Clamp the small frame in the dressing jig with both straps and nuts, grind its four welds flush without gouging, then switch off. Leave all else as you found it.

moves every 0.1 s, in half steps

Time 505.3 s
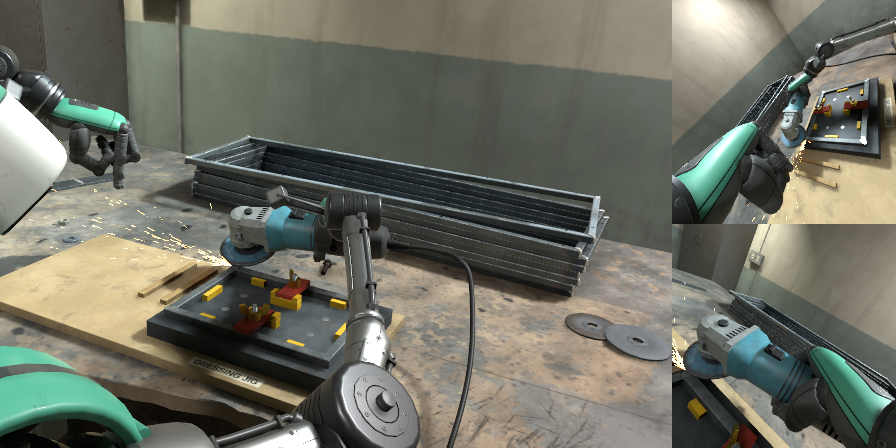C519 R501596487485590541510460591018t518530621i520570623m504558621r488564620l473569609e507584364 L421567479523597508408524470000t521456580i518455624m506456574r490460566l477462560e319560436

hold
hold
hold
hold
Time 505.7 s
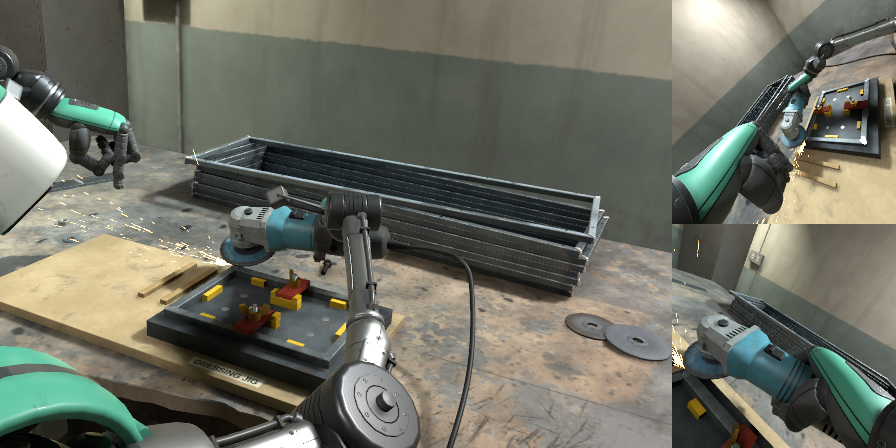C519 R501596487485590541510460591018t518530621i520570623m504558621r488564620l473569609e507584364 L421567479523597508408524470000t521456580i518455624m506456574r490460566l477462560e319560436

hold
hold
hold
R500488494l501497500
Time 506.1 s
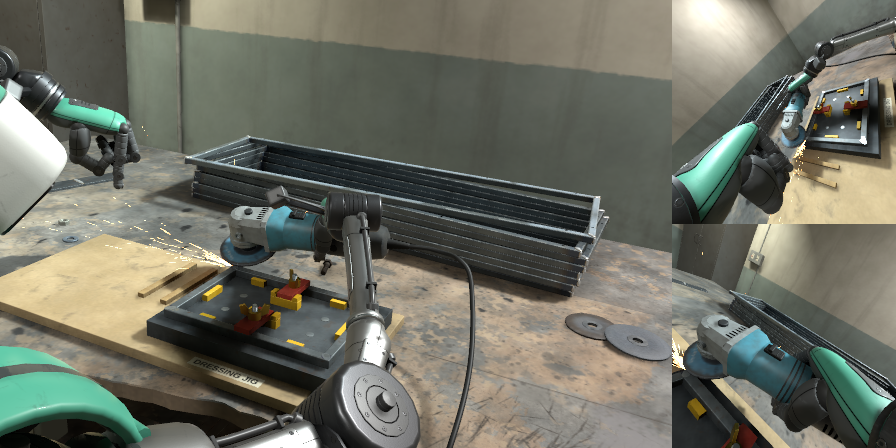C519 R501596487485590541510460591018t518530621i520570623m504558621r488564620l473569609e507584364 L421567479523597508408524470000t521456580i518455624m506456574r490460566l477462560e319560436

R501488492502498499500
R501490492
R501490492l501499500
hold
